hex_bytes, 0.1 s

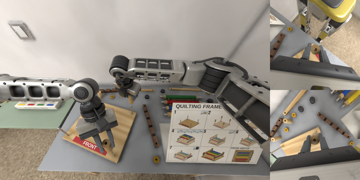R -21 371 321, 14 97 22, 86 0 -51, 27. L -97 371 96, 21 87 -45, -91 0 -41, 26. Base. Head 0 45. Camera 562, 0 71 71, 100 0 0

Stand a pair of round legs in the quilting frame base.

7F1802838800800800FCA7E0800837800800800FEE800800800800800
